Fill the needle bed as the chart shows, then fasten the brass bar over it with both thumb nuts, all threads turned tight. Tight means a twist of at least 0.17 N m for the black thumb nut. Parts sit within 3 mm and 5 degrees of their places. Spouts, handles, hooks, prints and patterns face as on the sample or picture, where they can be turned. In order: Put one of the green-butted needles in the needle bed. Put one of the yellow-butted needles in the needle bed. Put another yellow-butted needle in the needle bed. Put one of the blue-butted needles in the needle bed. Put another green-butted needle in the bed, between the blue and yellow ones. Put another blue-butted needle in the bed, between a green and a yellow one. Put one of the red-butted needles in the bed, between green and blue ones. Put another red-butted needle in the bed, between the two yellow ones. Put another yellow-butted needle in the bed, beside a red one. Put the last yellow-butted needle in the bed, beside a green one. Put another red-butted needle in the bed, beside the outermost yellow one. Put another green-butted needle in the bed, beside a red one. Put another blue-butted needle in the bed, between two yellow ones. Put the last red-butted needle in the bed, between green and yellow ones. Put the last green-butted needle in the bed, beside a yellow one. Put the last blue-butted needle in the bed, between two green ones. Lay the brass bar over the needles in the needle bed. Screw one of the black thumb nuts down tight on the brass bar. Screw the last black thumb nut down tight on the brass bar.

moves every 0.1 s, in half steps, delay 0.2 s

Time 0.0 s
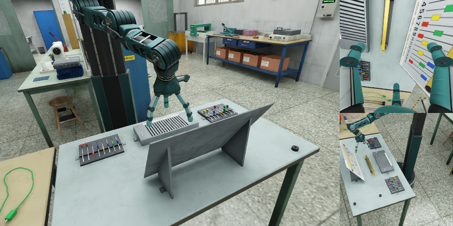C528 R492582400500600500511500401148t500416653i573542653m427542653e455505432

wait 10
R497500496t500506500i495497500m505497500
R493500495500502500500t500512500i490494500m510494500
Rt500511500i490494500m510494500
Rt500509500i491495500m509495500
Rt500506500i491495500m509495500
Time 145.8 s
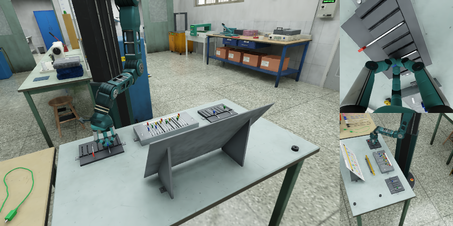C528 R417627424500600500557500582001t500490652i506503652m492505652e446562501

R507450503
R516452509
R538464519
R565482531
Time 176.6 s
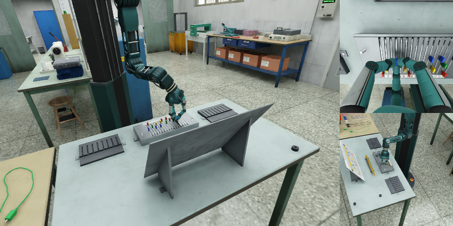C528 R500621463500600500400500509002t500490652i508505652m493504652e443562518

R500512500t501508496i492491494m503497498
R500512500t501508496i492491494m503497498
Rt501508496i492491494m503497498
R500502500t501508496i492491494m503497498
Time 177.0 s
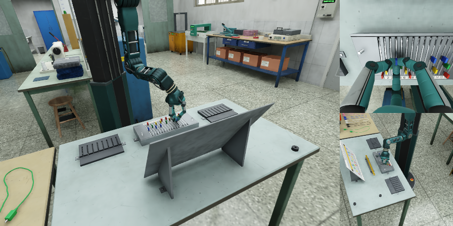C528 R500623463500600499400500509002t500490652i508505652m493504652e443562518

Rt501508496i492491494m503497498
Rt501508496i492491494m503497498
Rt500506497i494493496m502498499
Rt500502499i498498499m501499500
Rt500499500i501500500m499500500
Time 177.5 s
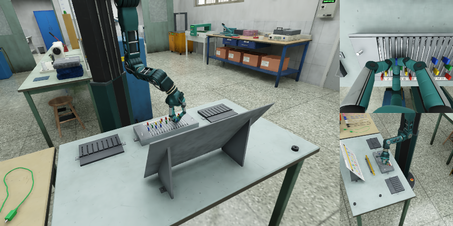C528 R500624463500600499400500509002t500490652i508505652m493504652e443562518

Rt500499500i501501500m499501500
R500502500t500498500i502501500m498501500
Rt500498500m497502500
R500500500t500496500i503502500m496502500
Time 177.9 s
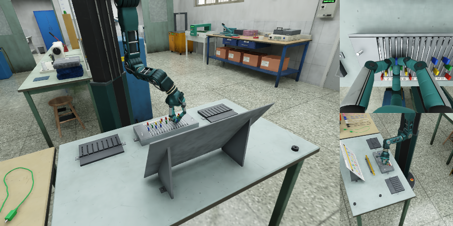C528 R500624463500600499400500509005t500489652i510506653m492504652e443562518

Rt500497500m496502500
Rm497502500
hold
hold
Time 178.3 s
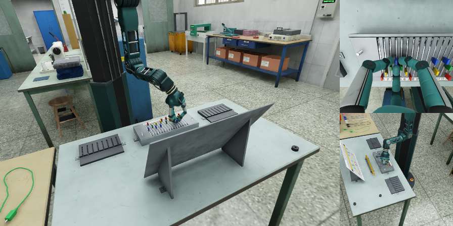C528 R500624463500600499400500509013t500485652i513507653m488507652e443562518

hold
R500498500
R500490500m499500501
R500484500
R500478500
R500478500
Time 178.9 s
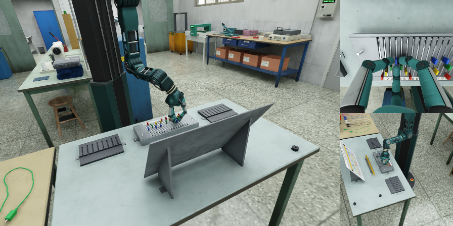C528 R500623463500600499400500509014t500485652i513508653m487508652e443562518

R500484500
hold
hold
hold
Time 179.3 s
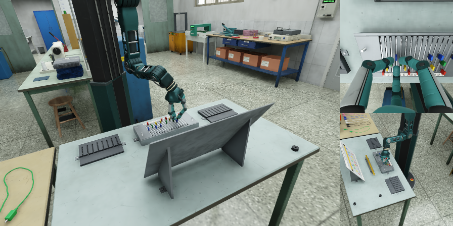C528 R500619463500600499400500509015t500485652i513508653m486508653e443562518

R501498494t500494500i505503500m495503500
R501494486t500488500i510506500m490506500
R505492460t500484500i514508500m486508500
R510494433t500486500i513507500m488507500
R513498406
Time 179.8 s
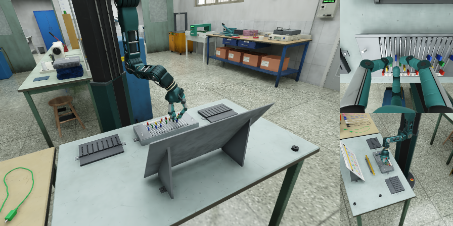C528 R500619462500600499400500509024t500479652i517510653m483510653e443562517

R516500389
R516502381
R515504387
R511512408500500500500
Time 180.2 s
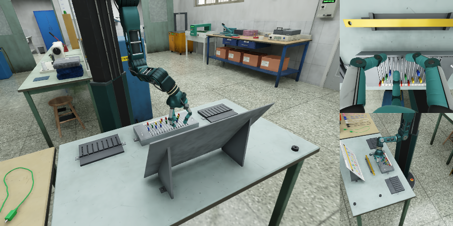C528 R502618444500600500400500509051t500466652i529517653m471517653e452562504

R509524431
R505534460
R503536483
R499528496
